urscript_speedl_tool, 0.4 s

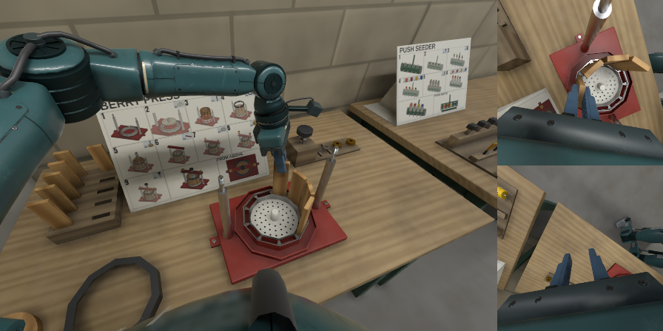R 526 207 303, 0 100 0, -39 0 -92, 33. L 82 347 372, 25 97 -7, -27 0 -96, 9. Base. Head 5 43. Camera 491, 0 68 73, 100 0 0

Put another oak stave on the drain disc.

speedl(in_tool([0.000, 0.000, 0.000, 0.00, 0.00, 0.00]), a=5) # right
rq_move(179) # right
speedl(in_tool([0.007, 0.000, 0.023, 0.00, -0.09, 0.00]), a=5) # left
rq_move(255) # left
set_base([0.000, 0.000, 0.000])
set_head([0.00, 0.00])
